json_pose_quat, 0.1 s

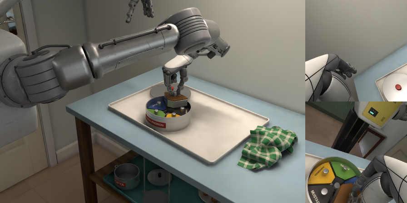R 623 -241 104, -2 0 -100, -84 54 2, 4, tips 16 35 135, 18 61 136, 7 49 68, -12 46 60. L 668 -37 344, 0 0 -100, -100 0 0, 104, tips 9 10 133, 25 -112 135, 6 -113 135, -11 -113 131. Base. Camera -308 -891 669, 68 55 -47, 63 -78 1
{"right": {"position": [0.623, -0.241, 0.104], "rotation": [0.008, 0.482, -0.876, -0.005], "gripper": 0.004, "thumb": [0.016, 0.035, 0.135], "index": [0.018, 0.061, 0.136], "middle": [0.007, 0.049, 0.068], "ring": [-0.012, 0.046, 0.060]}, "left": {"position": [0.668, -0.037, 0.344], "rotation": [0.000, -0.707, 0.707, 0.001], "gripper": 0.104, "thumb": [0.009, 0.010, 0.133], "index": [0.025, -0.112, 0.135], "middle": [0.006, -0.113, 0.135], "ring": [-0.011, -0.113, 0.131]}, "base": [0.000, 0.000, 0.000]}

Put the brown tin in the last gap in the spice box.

{"right": {"position": [0.625, -0.241, 0.082], "rotation": [0.008, 0.482, -0.876, -0.004], "gripper": 0.000, "thumb": [0.017, 0.047, 0.131], "index": [0.019, 0.050, 0.132], "middle": [0.007, 0.048, 0.068]}, "left": {"position": [0.668, -0.036, 0.344]}}
